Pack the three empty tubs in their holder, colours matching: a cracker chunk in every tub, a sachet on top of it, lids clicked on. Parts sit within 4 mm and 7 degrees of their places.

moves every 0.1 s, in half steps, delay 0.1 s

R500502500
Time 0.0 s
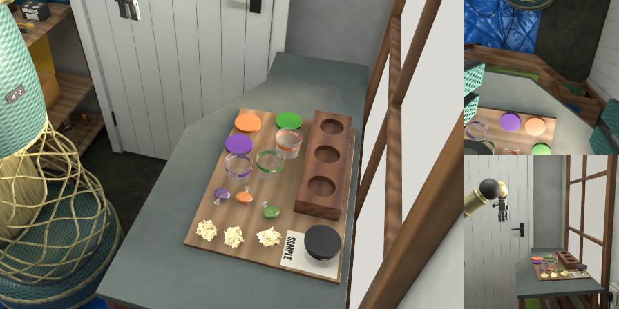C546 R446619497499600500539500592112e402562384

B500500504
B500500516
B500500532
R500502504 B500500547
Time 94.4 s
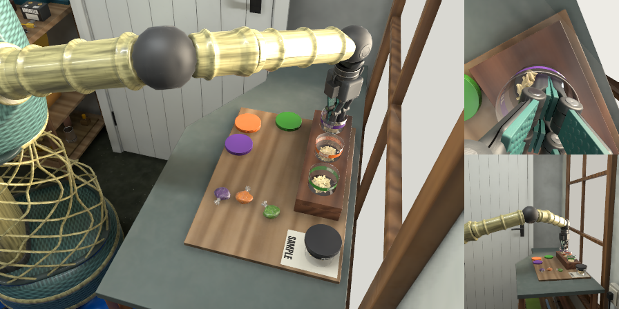C546 R573684468500600500548500412000e471601410

R501502503500482500500
R499502504500462500500
R499502504500446500500
R497502501498430499500
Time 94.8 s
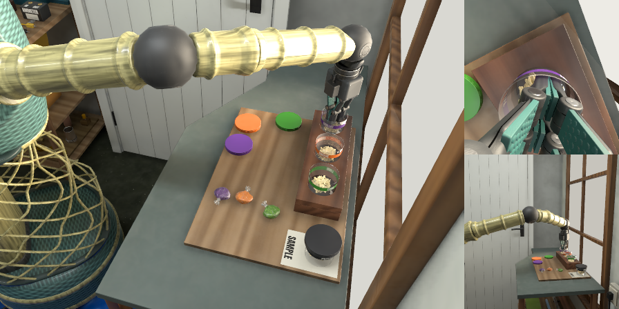C546 R573684469500600500557500418000e471602411

R496502500499420497500
R496502500501418498500
R499502497500420500500
R501502496500426500500
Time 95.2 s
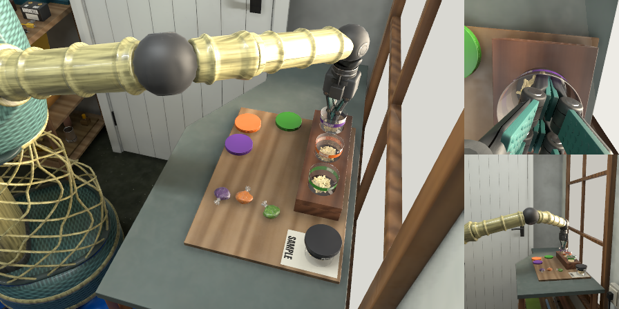C546 R573685470501600500592499461000e471604409

R501502496500436500500
R499502497500454500500
R501502498500472500500
R501502496500496500500
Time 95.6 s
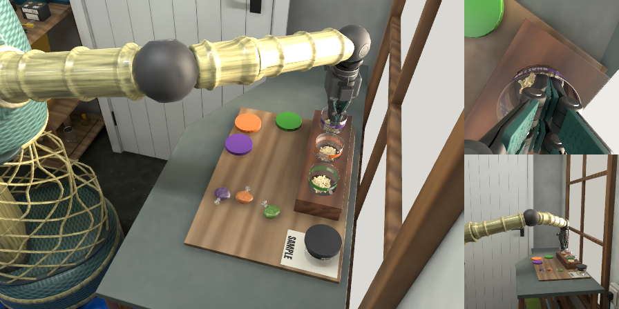C546 R573685469500600500600500507000e471606407

R501500496500516500500
R499500497500538500500
R496502499500556500500
R496502500500570500500
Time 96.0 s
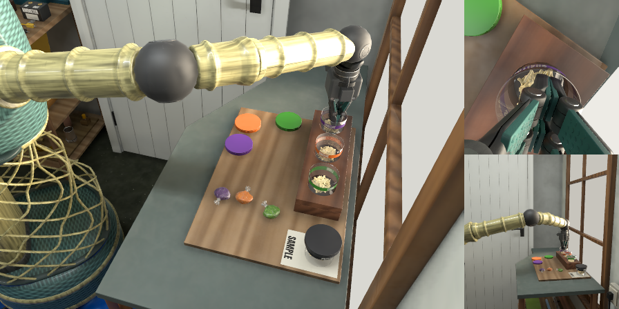C546 R573685468500600500600500497000e471606407

R496502500500572500500
R497504501500548500500
hold
R500504500
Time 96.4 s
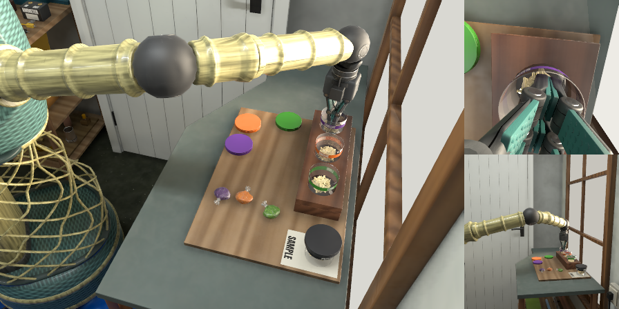C546 R572685469500600500588500453000e471604408

hold
hold
R499488497
R499472497
